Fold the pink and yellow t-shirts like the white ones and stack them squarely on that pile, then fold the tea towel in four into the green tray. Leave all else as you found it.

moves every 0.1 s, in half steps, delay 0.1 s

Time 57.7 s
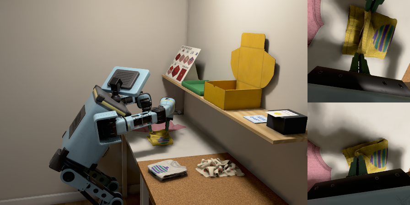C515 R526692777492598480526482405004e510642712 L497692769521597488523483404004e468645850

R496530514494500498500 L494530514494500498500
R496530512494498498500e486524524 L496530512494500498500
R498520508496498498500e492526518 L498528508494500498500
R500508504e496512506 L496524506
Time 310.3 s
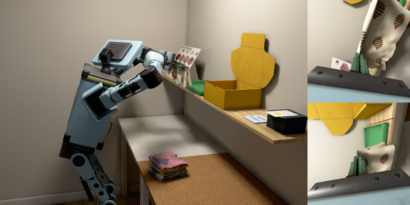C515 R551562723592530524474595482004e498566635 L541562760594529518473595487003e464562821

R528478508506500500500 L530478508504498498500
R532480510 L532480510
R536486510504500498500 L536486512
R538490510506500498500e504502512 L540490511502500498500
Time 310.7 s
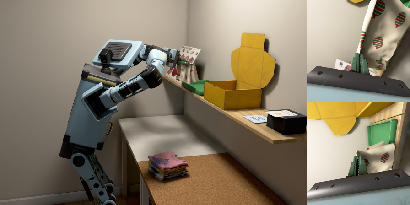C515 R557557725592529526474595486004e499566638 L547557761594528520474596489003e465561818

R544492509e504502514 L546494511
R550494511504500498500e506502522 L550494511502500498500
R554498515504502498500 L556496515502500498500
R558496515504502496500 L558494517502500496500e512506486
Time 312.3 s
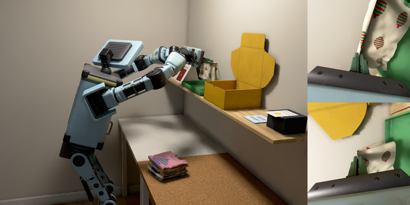C515 R598556735594522527478598495004e505573661 L588556771595522521479597491003e477570803

R520508508502500498500 L520506506
R518506504 L516506506500500498500
R510504502 L508504504
L502502500
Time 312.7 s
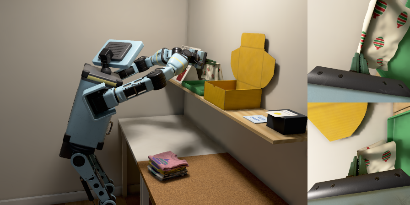C515 R602558736594521527479598496004e506575664 L593558772595521521480598492003e479572800

hold
hold
hold
hold
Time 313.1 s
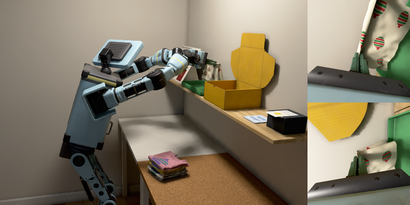C515 R603558736594521527480598496004e506575665 L593558772596521521480598492003e479572800

hold
hold
hold
hold
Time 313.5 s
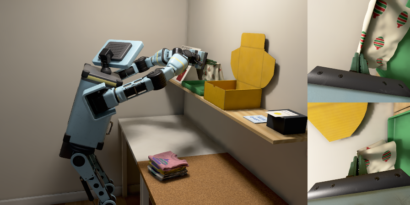C515 R603558736594521527480598496004e506575665 L593558772595521521480598492003e479572800

hold
hold
hold
hold
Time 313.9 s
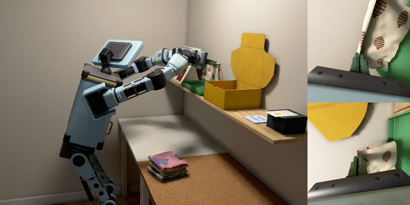C515 R603558736594521527480598496004e506575665 L593558772595521521480598492003e479572800

hold
R500504500 L500504500
R500510500 L500510500
R502514500 L502516500
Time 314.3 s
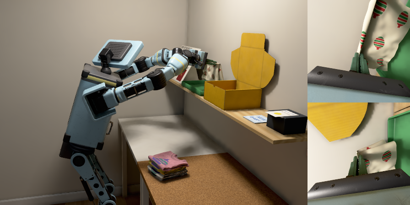C515 R603558736594521527480598496004e506575665 L593559772596521521480598492003e479572800

R502516500 L502516502
R500516502 L500514502
R500516500 L500514500
R502514500 L502514500
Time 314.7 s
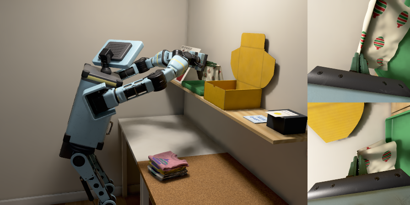C515 R603562736594521527480598496004e506577664 L593562772595521521480598492003e479574801

R502516500 L502516500
R504516502 L504516500
R506516502 L506516502
R510514502 L510514502
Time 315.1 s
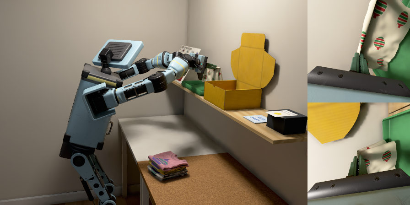C515 R603565736594521527480598496004e507579663 L594565772595521521480598492003e480575802

R512512502 L512512504
R516508504 L516508506
R518504506 L518506506
R520502508500500502500 L520502506
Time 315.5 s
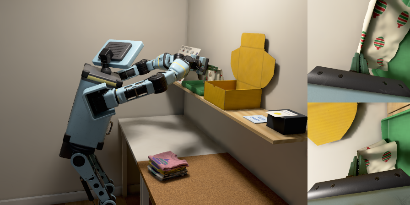C515 R606568736594521527479598496004e507580665 L597568773595521521480598492003e481577801

R520502506 L520502506500500502500
R514502504500500502500 L516502504
R508504502500500504500 L508504502498500502500
R498508500500500506500 L496506498498500506500
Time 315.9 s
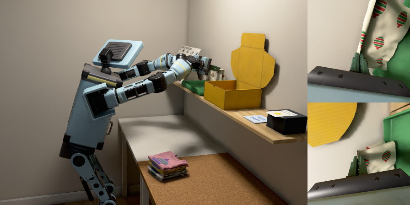C515 R610568738594522527478597496004e507580671 L601569774595522521479597492003e482578796

R488512496498500508500 L488512498498500510500
R482516494496500512500 L482516496496500512500e494488510
R480518492496500514500 L480518494496500514500
R478518494496500514500 L478518494496500514500
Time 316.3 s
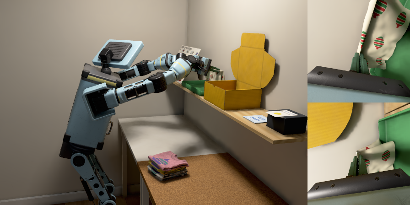C515 R608571737592529527472596495004e507580670 L599571774594529520473596490003e482577797

R478520494496500516500 L478522494496500514500
R478522492496500516500e500488488 L478522496496500516500
R478524492496500516500 L478524494496502516500
R476524492494500516500 L476524492496502516500
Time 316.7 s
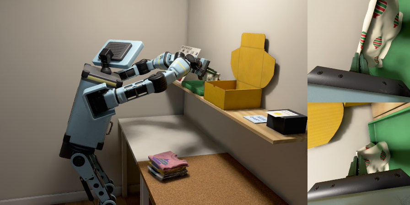C515 R603575736588539526461592492004e507579666 L594576773590539519463592487003e481576799

R476528492494500518500 L476528494496500518500
R476526494496500518500 L476526494496500518500
R478526492496500516500 L476526494494500518500
R478526494494500516500 L476526494494500516500
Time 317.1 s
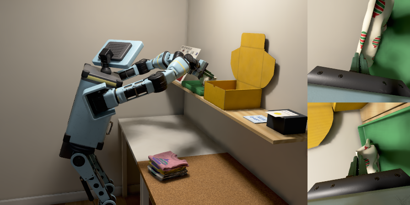C515 R598581735583551524450586489004e507579664 L589581771584551517451586485003e480576801

R476526494494500516500 L476526492496500516500
R476526494496500516500 L478526494496500516500
R478528492496500516500 L478526494496500516500
R480526492496500516500 L478526494496500516500
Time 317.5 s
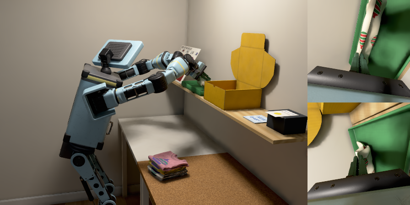C515 R593587733576561523441579486004e507579663 L584587770578561515441579482003e480577803

R480524492496500516500 L480524494496500514500
R480522494496500514500 L482524496496500514500
R482522496496500512500 L484522496496500512500
R484522496496500512500 L484520496498500512500
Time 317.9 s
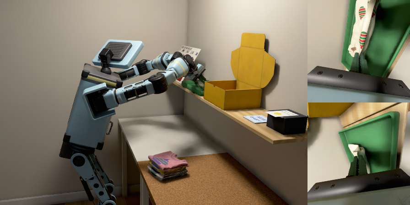C515 R589592732569570521432572484004e508580662 L579592768570570513433571481003e481578803

R488520496496500512500 L486520496498500512500
R488518496496500510500 L488520496496500510500
R488518496496500510500 L488518496496500508500
R488516496498500510500 L488516498498500508500
